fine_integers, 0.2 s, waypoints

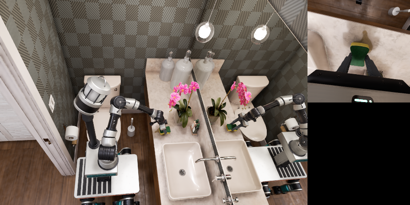R 517 280 50, 35 3 -94, -6 100 1, 50. Camera 96 -607 1745, 17 57 -81, 99 -11 13
51653,28038,4958,-774,27801,240,4993

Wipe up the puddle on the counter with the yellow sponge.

51801,24609,3328,-1028,27805,249,4814
